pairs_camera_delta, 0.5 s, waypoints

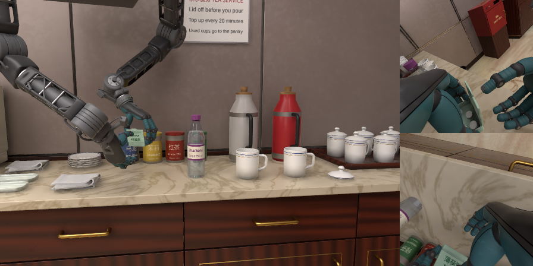R -225 45 1036, 27 -14 95, 0 99 14, 66, tips 14 6 125, 21 87 126, 4 88 125, -12 88 122. L -211 27 1088, 1 100 0, -96 1 28, 55, tips 15 -11 124, 21 -81 125, 4 -81 125, -13 -81 121. Base. Camera 317, 0 -99 -14

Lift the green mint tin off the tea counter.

R: position x=+11 y=-6 z=+26 rotation rx=+0.0 ry=+0.0 rz=+0.0 grip=-10 thumb thumb_x=+1 thumb_y=+5 thumb_z=+0 index index_x=+0 index_y=-5 index_z=+0 middle middle_x=+0 middle_y=-9 middle_z=+0 ring ring_x=+0 ring_y=-9 ring_z=+0 | L: position x=+0 y=+0 z=+0 grip=-15 thumb thumb_x=+1 thumb_y=-23 thumb_z=-4 index index_x=+0 index_y=+14 index_z=-2 middle middle_x=+0 middle_y=+7 middle_z=-1 ring ring_x=+0 ring_y=+2 ring_z=+1 | base forward=+0 left=+0 turn_left=+0.0
